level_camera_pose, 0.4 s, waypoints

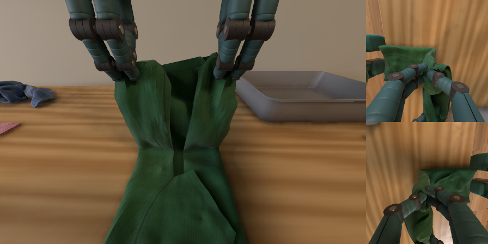R 59 35 181, 0 100 0, 0 0 -100, 0, tips 0 -9 146, 12 5 148, -12 6 147. L -76 35 180, 0 100 -1, 1 1 100, 0, tips 0 8 147, 12 -6 148, -12 -6 147. Base. Head 0 34. Camera 234, 0 57 82, 100 0 0
R515509295500600500500500400000t500500500i500500500m500500500 L481509295500600499501501600000t500500500i500500500m500500500 B500500500 E500500

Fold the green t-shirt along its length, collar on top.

R515509300500600501500501400000t500516492i500487494m500489495 L481509300500600500501500600000t500484492i500514494m500511495 B483500500
